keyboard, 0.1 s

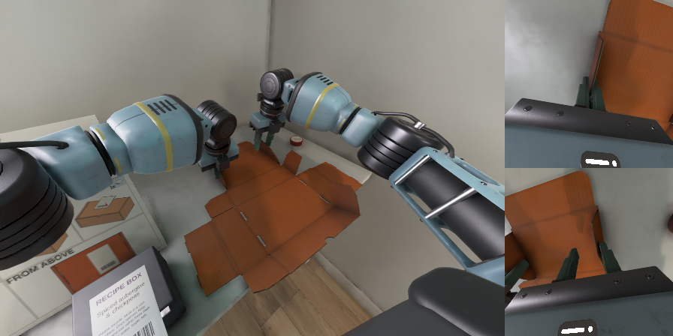R 37 326 514, -14 98 11, 83 6 55, 40. L -110 364 398, -14 96 22, 84 -1 55, 2. Base. Head -19 40. Camera 389, 0 65 76, 100 0 0

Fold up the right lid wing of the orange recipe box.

R> d9 r14 s8 i1 q3 l2 z20 L> x2
